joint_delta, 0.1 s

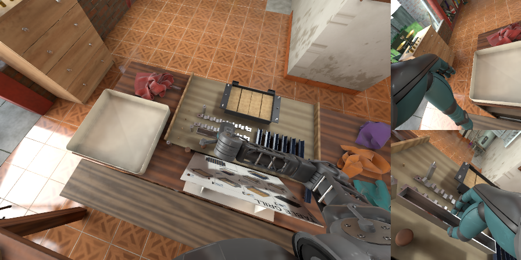R joints 16 41 -48 132 2 -106 85, 399 -190 929, 0 0 -100, 84 -54 0, 23, tips 15 29 124, 24 66 125, 7 67 125, -10 41 60. L joints 1 66 37 120 72 -98 15, 422 477 1227, 0 0 -100, -100 0 0, 96, tips 15 12 123, 21 -106 124, 4 -106 125, -13 -107 122. Torso joints 503. Base. Head -15 68. Camera 215 -15 1561, 36 -10 -93, -26 -97 0

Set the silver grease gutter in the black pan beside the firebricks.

R530502543525546458467485t501519494i499490497m499489496r500501497 L499498500501499501500500 T501 B500500500
